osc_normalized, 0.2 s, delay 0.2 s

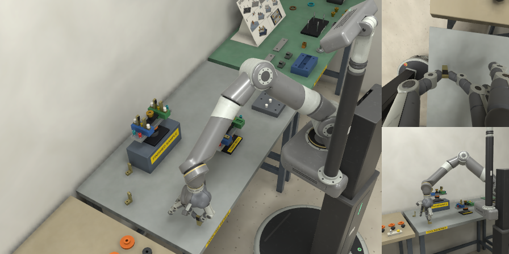R 255 553 86, -1 0 -100, 97 26 0, 10, tips 0 -18 175, 30 105 171, 0 15 178, -30 105 172. Base. Camera -455 1213 1494, 53 -49 -69, -72 -69 -6

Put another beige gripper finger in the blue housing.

[0.159, -0.251, 0.108, -0.005, 0.029, 0.276, 1.00, 0.000, 0.000, 0.000, 0.000, 0.000, 0.000, 0.000, 0.000, 0.000, 0.000, -0.010, 0.001, 0.000, 0.000, 0.000]
